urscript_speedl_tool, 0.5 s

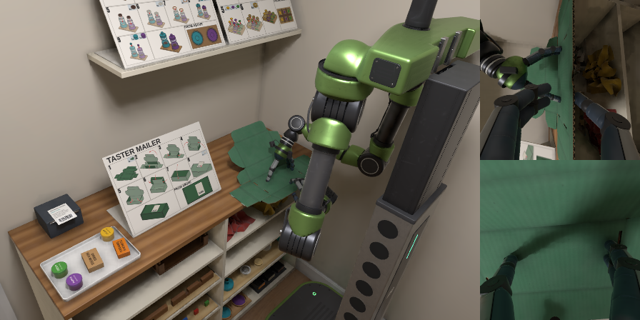R 242 969 1346, -1 100 1, 73 0 68, 126, tips 0 -76 145, 12 74 147, -12 75 146. L 289 949 1218, -33 21 92, 7 98 -20, 32, tips 0 28 146, 12 -22 146, -12 -22 147. Base. Camera 1845, 4 56 83, 100 -6 0

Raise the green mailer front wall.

speedl(in_tool([0.000, 0.000, 0.000, 0.00, 0.00, 0.00]), a=5) # right
rq_move(15) # right
set_thumb([0.000, 0.000, 0.000]) # right
set_index([0.000, 0.000, 0.000]) # right
set_middle([0.000, -0.003, 0.002]) # right
speedl(in_tool([-0.043, -0.068, 0.087, 0.00, 0.00, 0.00]), a=5) # left
rq_move(206) # left
set_thumb([0.000, -0.007, 0.000]) # left
set_index([0.000, 0.000, 0.000]) # left
set_middle([0.000, 0.000, 0.000]) # left
set_base([0.000, 0.000, 0.000])
